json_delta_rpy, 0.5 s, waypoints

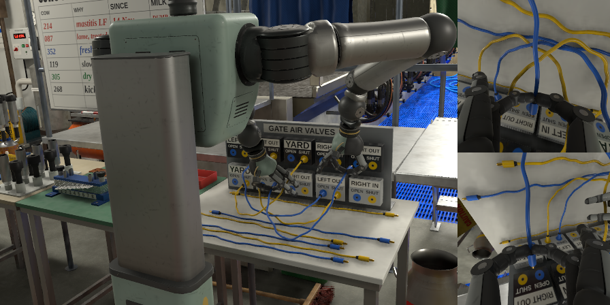R 548 -221 190, 28 16 -95, 4 98 18, 1, tips 0 -14 130, 23 77 145, 0 4 132, -23 77 145. L 542 27 101, 38 -15 -91, -7 98 -19, 0, tips 0 11 128, 23 -84 143, 0 -6 130, -23 -77 146. Base. Camera -842 -633 668, 83 49 -27, 50 -87 -6

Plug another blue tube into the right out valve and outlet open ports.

{"right": {"position": {"x": 74.3, "y": 4.6, "z": -31.4}, "rotation": {"roll": 0.4, "pitch": 0.1, "yaw": 2.3}, "grip": 0.00, "thumb": {"thumb_x": 0.0, "thumb_y": 15.5, "thumb_z": -10.0}, "index": {"index_x": 0.0, "index_y": -0.8, "index_z": 0.1}, "middle": {"middle_x": 0.0, "middle_y": -23.5, "middle_z": -18.5}, "ring": {"ring_x": 0.0, "ring_y": -1.0, "ring_z": 1.0}}, "left": {"position": {"x": 63.9, "y": -8.7, "z": -63.2}, "rotation": {"roll": -0.5, "pitch": -0.7, "yaw": -2.6}, "thumb": {"thumb_x": 0.0, "thumb_y": -21.2, "thumb_z": -16.9}, "index": {"index_x": 0.0, "index_y": -4.1, "index_z": -2.5}, "middle": {"middle_x": 0.0, "middle_y": 33.9, "middle_z": -32.9}, "ring": {"ring_x": 0.0, "ring_y": -0.2, "ring_z": -0.1}}, "base": {"forward": 0.2, "left": 0.0, "turn_left": 0.0}}
